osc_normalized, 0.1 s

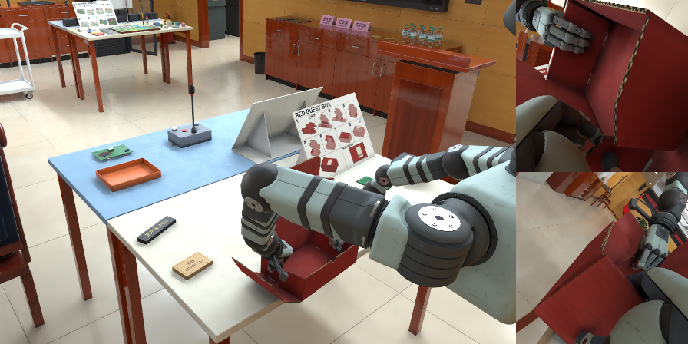R 524 -110 815, -5 30 -95, -12 95 30, 27, tips 13 26 104, 17 65 105, 3 66 105, -11 66 102. L 550 126 827, 33 1 -94, -20 98 -5, 0, tips 15 -29 91, 16 -41 91, 5 -38 51, -8 -36 47. Base. Camera -233 752 1629, 73 -52 -45, -57 -82 2

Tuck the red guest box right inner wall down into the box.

[0.005, -0.002, 0.007, -0.064, -0.006, 0.005, 0.26, -0.001, -0.013, 0.001, 0.000, 0.016, 0.000, 0.000, 0.021, 0.000, 0.000, 0.013, 0.000, 0.000, 0.000, 0.000, 0.000, 0.000, 0.000, 1.00, 0.000, 0.000, 0.000, 0.000, 0.000, 0.000, 0.000, 0.000, 0.000, 0.000, 0.000, 0.000, 0.000, 0.000, 0.000]
